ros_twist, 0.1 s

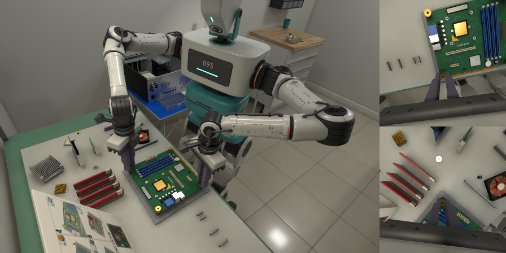R 525 -48 61, 1 0 -100, -96 -28 -1, 16. L 403 198 59, 0 0 -100, -33 -95 0, 16. Base. Camera 844 436 703, -63 -45 -63, -62 78 7

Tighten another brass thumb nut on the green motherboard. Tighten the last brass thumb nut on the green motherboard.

right_twist: {linear: {x: -0.004, y: -0.003, z: -0.001}, angular: {x: -0.03, y: 0.08, z: -1.84}}
right_gripper: {position: 0.031}
left_twist: {linear: {x: 0.000, y: 0.000, z: 0.000}, angular: {x: 0.00, y: 0.02, z: -1.83}}
left_gripper: {position: 0.031}
cmd_vel: {linear: {x: 0.000, y: 0.000}, angular: {z: 0.00}}
